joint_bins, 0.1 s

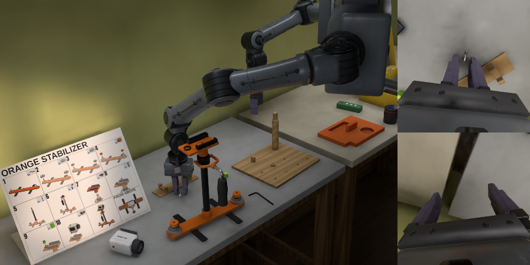R joints 71 60 -90 112 -78 -15 140, 395 -309 104, 0 0 -100, 0 100 0, 94. L joints 84 24 -126 67 -52 9 56, 555 239 12, 0 0 -100, 99 13 0, 22. Torso joints 516. Base. Camera -32 1708 1049, 29 -84 -46, -95 -30 -6

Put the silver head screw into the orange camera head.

128 128 128 128 128 128 128 255 128 128 128 128 128 128 128 46 128 128 128 128
